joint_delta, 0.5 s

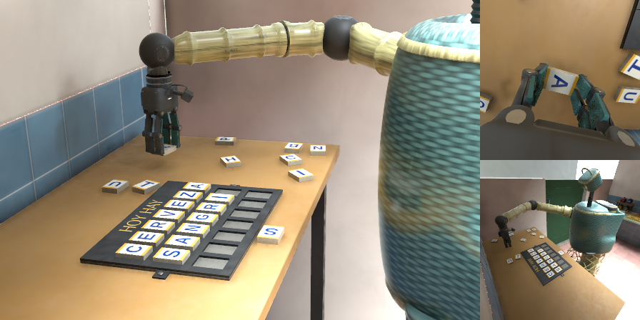R joints 98 24 86 85 97 89 -128, 820 8 57, 1 0 -100, -16 99 0, 54. Torso joints 545. Base. Camera -321 1038 508, 62 -72 -31, -76 -65 -3

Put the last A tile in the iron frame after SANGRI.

R530528489665521482964494 B500500500
